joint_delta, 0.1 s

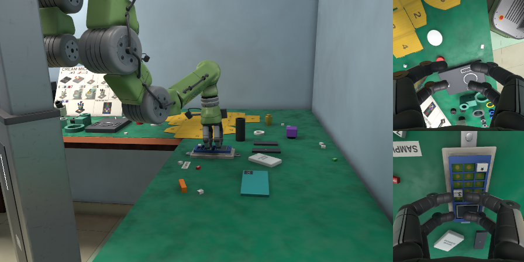R joints -18 -15 41 80 131 128 112, 443 -99 34, 6 -5 -100, 77 64 2, 13, tips 18 -15 131, 18 15 131, -18 15 130, -18 -14 130. L joints 33 -11 86 38 60 -147 47, 449 432 200, 0 0 -100, -94 -35 0, 34, tips 18 25 130, 18 -25 131, -18 -25 130, -18 25 131. Torso joints 706. Base. Camera -290 -892 398, 61 74 -27, 77 -64 -3

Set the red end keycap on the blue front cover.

R531493525500483528451499t500500500i500500500m500500500r500500500 L500500500500500500500499t500500500i500500500m500500500r500500500 B500500500
